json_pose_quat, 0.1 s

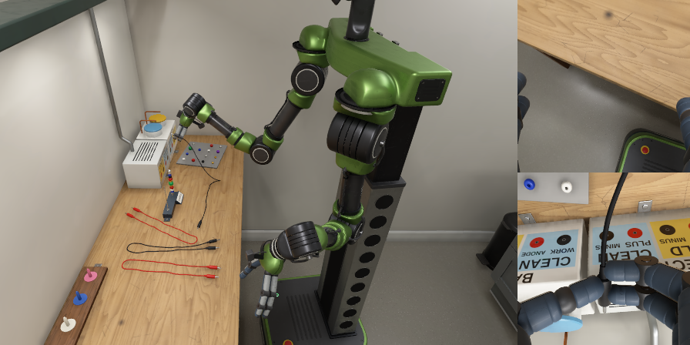R 597 -503 165, 47 -6 -88, 14 99 0, 1, tips 0 -9 125, 12 9 128, -12 9 130. L 362 360 152, 47 25 -85, 22 -96 -16, 126, tips 0 75 145, 12 -74 147, -12 -74 147. Base. Camera 453 928 961, -14 -80 -58, -99 15 3
{"right": {"position": [0.597, -0.503, 0.165], "rotation": [0.241, 0.067, 0.968, -0.016], "gripper": 0.001, "thumb": [0.000, -0.009, 0.125], "index": [0.012, 0.009, 0.128], "middle": [-0.012, 0.009, 0.130]}, "left": {"position": [0.362, 0.360, 0.152], "rotation": [0.108, -0.957, -0.087, -0.254], "gripper": 0.126, "thumb": [0.000, 0.075, 0.145], "index": [0.012, -0.074, 0.147], "middle": [-0.012, -0.074, 0.147]}, "base": [0.000, 0.000, 0.000]}

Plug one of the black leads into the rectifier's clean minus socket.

{"right": {"position": [0.596, -0.501, 0.156], "rotation": [0.215, 0.060, 0.975, -0.005], "gripper": 0.000, "thumb": [0.000, 0.010, 0.110], "index": [0.012, -0.007, 0.118], "middle": [-0.012, -0.011, 0.117]}}
